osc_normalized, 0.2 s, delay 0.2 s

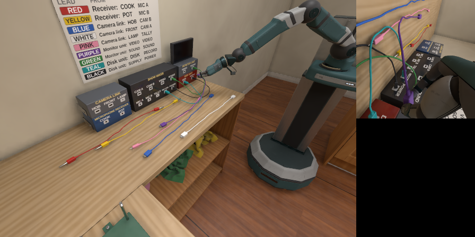R 595 -574 121, 4 -84 -54, 100 5 0, 7, tips 16 31 124, 16 61 126, 7 45 63. Base. Camera 1397 -25 540, -58 -53 -62, -67 74 0

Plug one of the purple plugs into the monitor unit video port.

[0.000, -0.122, 0.007, 0.042, 0.008, -0.040, 1.00, 0.000, 0.000, 0.000, 0.000, 0.000, 0.000, 0.000, 0.000, 0.000, 0.002, 0.000, 0.001]
